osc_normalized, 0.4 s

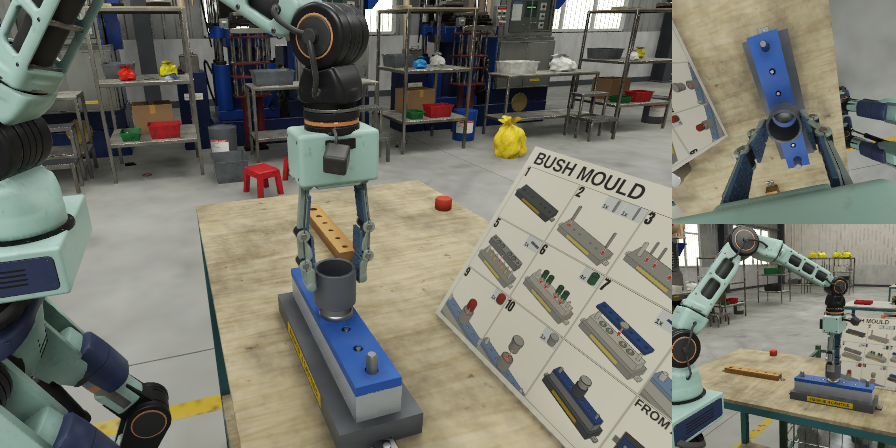R 460 -331 144, 1 0 -100, -100 0 -1, 55. Base. Camera 289 -852 431, 29 88 -38, 95 -32 -1

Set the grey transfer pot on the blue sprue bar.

[-0.003, -0.005, -0.038, -0.009, 0.001, 0.000, 0.34, 0.000, 0.000, 0.000]
